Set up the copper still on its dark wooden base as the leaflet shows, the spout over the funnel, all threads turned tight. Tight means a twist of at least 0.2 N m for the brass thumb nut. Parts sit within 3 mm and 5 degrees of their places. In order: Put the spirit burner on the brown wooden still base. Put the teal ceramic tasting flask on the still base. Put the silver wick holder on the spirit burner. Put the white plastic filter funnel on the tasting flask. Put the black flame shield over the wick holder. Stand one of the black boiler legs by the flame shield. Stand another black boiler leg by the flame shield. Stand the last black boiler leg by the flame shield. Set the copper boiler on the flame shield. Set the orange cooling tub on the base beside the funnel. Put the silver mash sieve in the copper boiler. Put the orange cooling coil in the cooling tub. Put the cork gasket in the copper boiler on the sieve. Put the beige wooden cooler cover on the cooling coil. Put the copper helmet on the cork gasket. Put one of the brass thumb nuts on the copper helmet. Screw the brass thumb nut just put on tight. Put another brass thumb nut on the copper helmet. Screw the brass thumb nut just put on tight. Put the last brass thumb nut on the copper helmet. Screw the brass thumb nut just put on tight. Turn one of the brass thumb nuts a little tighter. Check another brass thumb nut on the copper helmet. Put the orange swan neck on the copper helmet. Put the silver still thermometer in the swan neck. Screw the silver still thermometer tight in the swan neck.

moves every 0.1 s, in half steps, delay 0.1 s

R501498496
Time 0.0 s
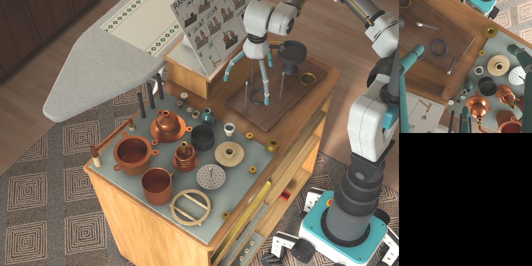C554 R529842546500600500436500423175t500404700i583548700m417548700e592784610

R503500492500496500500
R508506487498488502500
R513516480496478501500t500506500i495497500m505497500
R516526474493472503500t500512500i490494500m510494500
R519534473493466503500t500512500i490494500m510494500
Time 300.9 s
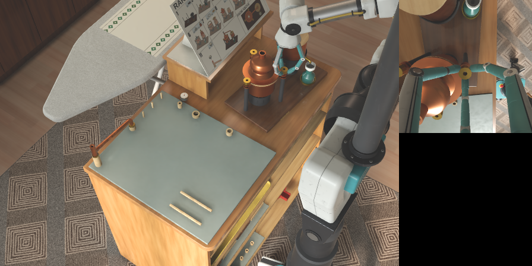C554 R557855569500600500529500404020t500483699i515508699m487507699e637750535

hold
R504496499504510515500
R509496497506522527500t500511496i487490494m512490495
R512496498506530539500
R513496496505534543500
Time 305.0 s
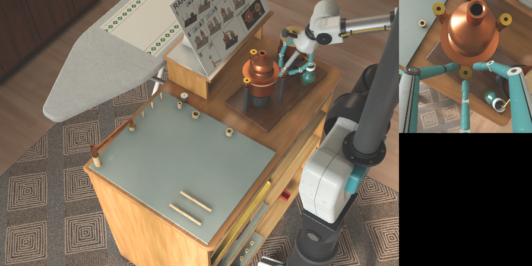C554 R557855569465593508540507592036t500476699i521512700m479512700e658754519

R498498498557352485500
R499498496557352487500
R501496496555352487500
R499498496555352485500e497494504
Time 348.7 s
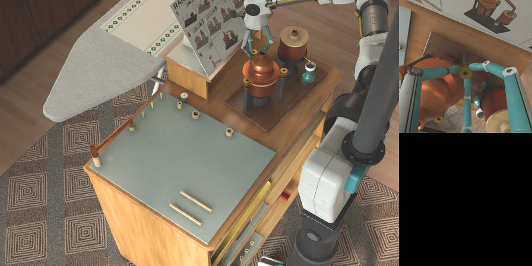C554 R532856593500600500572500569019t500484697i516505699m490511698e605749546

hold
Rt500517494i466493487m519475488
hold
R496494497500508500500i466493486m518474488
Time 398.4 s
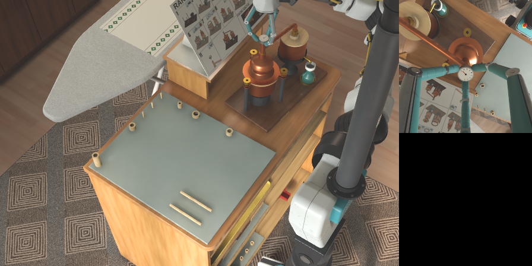C554 R538820574500600500427500432027t500481698i517510699m483510699e621771542

R499498496500602500500
R501498496500602500500
R500498498500600500500
R501496496500600500500e507498497
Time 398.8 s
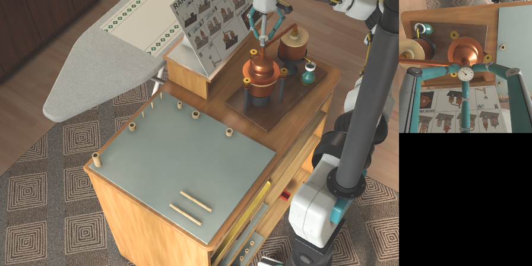C554 R538820574500600500402500480027t500481698i517510699m483510699e621771542

R501496496500600500500
R501496496500602500500
R501496496500602500500
R501498496500602500500
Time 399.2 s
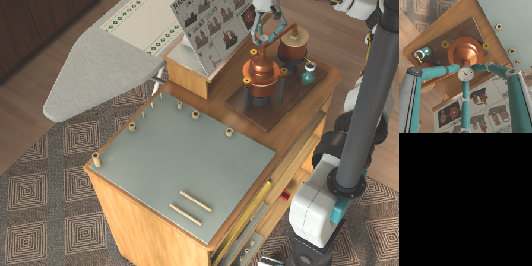C554 R538820574500600500406500534027t500481698i517510699m483510699e621770542

R501498496500602500500
R501496496502602500500e507498497
R501496496502600500500
R501496496502600500500
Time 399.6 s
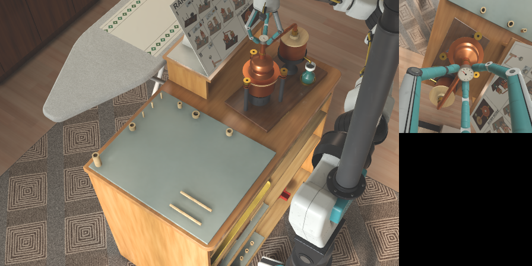C554 R538820574500600500437500578027t500481698i517510699m483510699e621770542

R501496496500600500500
R500498498500602500500
R500498498500596502500
R499498496500572500500
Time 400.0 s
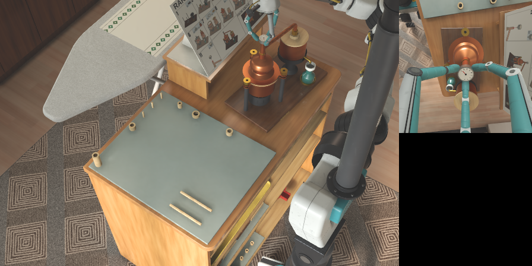C554 R538820574500600500486500599027t500481698i517510699m483510699e621770542

R501498496
R501498496500518500500
hold
hold
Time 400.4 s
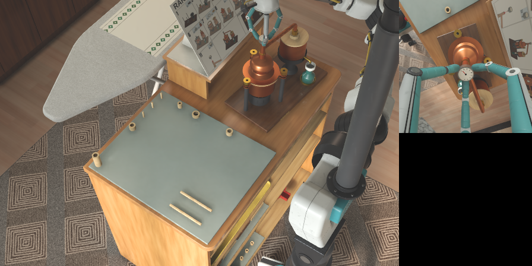C554 R538820574500600500505500600027t500481698i517510699m483510699e621770542

hold
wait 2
Rt500507498i489494497m511493496
Rt500502499i497498499m503498499
Rt500499500i501500500m499500500
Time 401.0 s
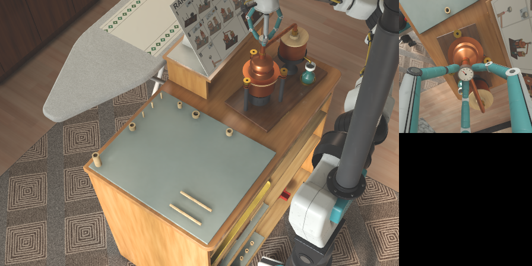C554 R538820574500600500505500600028t500480698i518510699m483510699e621770542

Rt500499500i501501500m499501500
Rt500498500i501501500m498501500
Rt500498500i502501500m498501500
Rt500495500i504502500m495503500
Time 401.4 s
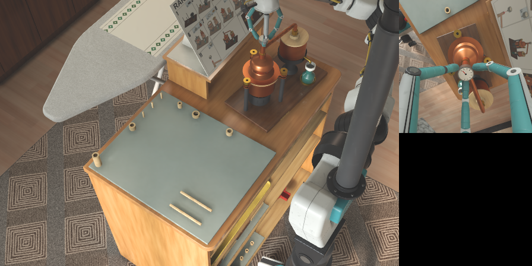C554 R538820574500600500505500600033t500478699i520512699m480511699e621770542

Rt500495501i504502500
Ri503502500
hold
R501492496t500499500
R501476496i501500500
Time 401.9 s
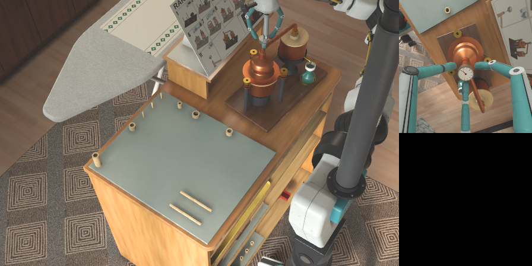C554 R538820574500600500505500600043t500473699i524514699m476514699e621770542

R501454496e494482499
R499430496e490472498
R499414496
R501418496
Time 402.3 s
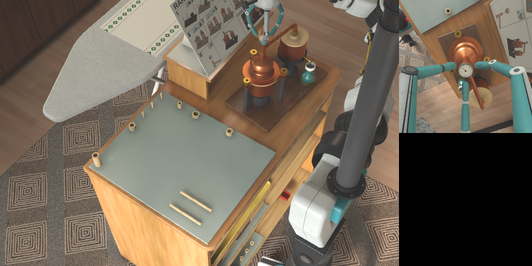C554 R538814574500600500505500600043t500472699i525514699m476514699e620766542

R501432496
R501458496
hold
hold
